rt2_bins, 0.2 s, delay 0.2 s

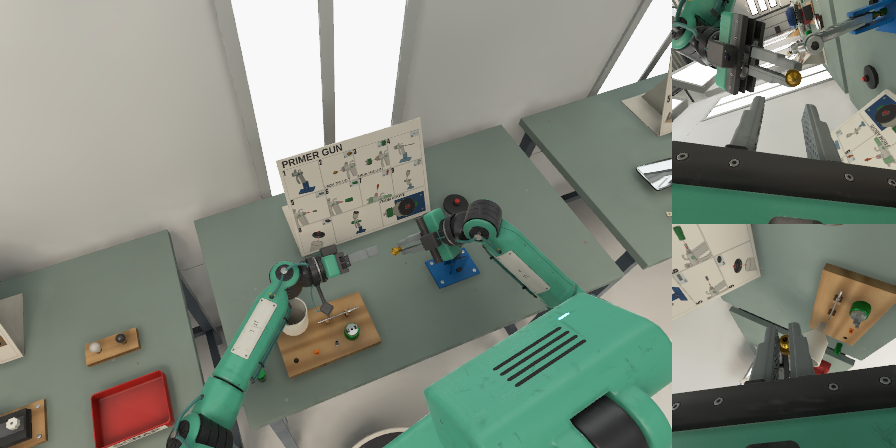R 497 -246 226, 48 49 -72, -84 4 -53, 10. L 525 -165 236, -21 -98 0, 48 -10 -87, 38. Base. Camera 114 189 1180, 46 -29 -84, -55 -84 -1

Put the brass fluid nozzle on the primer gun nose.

0 128 128 129 131 127 127 255 128 128 128 128 128 128 167 128 128 128
